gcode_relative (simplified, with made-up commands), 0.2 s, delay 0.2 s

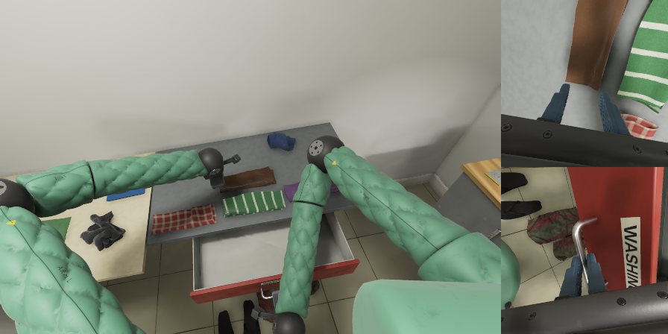R 374 56 666, 60 -8 -80, 79 -9 60, 10. L 798 142 856, 37 -9 -93, -92 9 -38, 45. Base. Camera 145 148 1645, 64 -13 -75, -28 -96 -7

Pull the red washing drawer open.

T1 G91 G1 X-5.0 Y1.2 Z-0.9 A0.4 B0.7 C0.0 S4.8
